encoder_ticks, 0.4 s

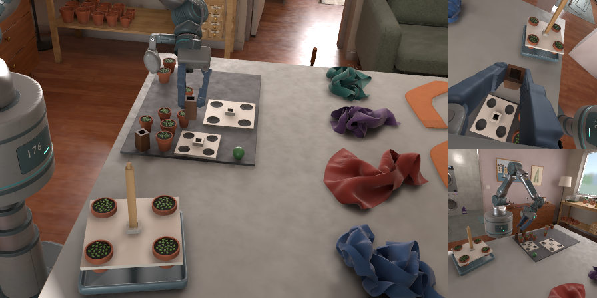R joints -26 35 101 -54 66 -48, 585 63 1052, 22 -71 -67, -96 -29 0, 28. Torso joints 225. Base. Camera 960 -966 1679, -21 79 -57, 96 29 5
1757,2442,3202,1438,2801,1497,28,225,0,0,2048

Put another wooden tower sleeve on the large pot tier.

1867,2358,3273,1377,2734,1424,17,225,0,0,2048
